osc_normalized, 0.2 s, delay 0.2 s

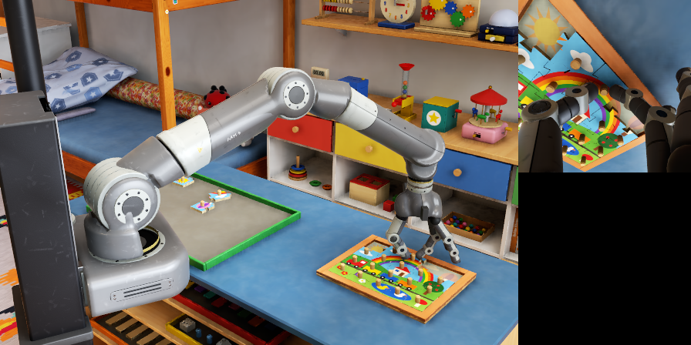R 772 30 37, 0 0 -100, 93 -37 0, 14, tips 0 -21 175, 30 101 174, 0 16 178, -30 98 175. Base. Camera -130 -1078 845, 37 84 -39, 91 -40 -2

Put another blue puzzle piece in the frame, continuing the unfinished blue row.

[-0.041, 0.077, 0.134, 0.000, -0.001, -0.008, 0.63, 0.000, 0.013, -0.002, 0.000, 0.033, -0.031, 0.000, 0.000, 0.000, 0.000, 0.032, -0.027, 0.000, 0.000, 0.000]
